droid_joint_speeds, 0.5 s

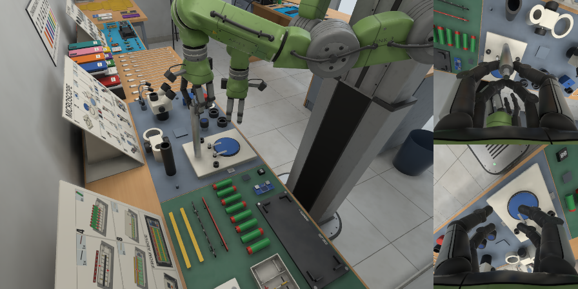R joints -14 -38 39 103 134 128 91, 319 -140 129, 2 0 -100, 55 84 1, 42, tips 19 -29 147, 18 29 147, -18 29 146, -18 -29 147. L joints -39 8 52 47 129 136 -89, 464 -108 228, 0 0 -100, 23 -97 0, 18, tips 19 17 146, 18 -17 146, -18 -5 145, -18 4 145. Torso joints 840. Base. Camera 649 419 614, -30 -65 -70, -91 42 0

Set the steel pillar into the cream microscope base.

[0.00, 0.00, 0.00, 0.00, 0.00, 0.00, 0.00, 0.67, 0.000, 0.000, 0.000, 0.000, 0.000, 0.000, 0.000, 0.000, 0.000, 0.000, 0.000, 0.000, 0.07, -0.15, 0.37, -0.33, 0.12, -0.19, -2.11, 0.98, 0.000, 0.000, 0.000, 0.000, 0.000, 0.000, 0.000, 0.000, 0.000, 0.000, 0.000, 0.000, 0.000, 0.000, 0.000, 0.000]
